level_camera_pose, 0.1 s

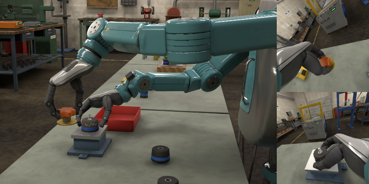R -148 372 1164, -27 61 -75, -94 0 34, 64, tips 15 8 125, 21 86 126, 4 86 125. L -186 280 964, 0 100 0, 88 0 48, 37, tips 15 -20 124, 21 -71 125, 4 -71 126. Base. Camera 459, 0 23 97, 100 -1 0
R463593541473561425406500534064t500500500i500500500m500500500 L454570491500600500588500548037t500500500i500500500m500500500 B500500500

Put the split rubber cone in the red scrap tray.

R463593541473561425406500534059t500504500i500497500m500495500 L454570491500600500588500548021t501484497i499510498m500505499
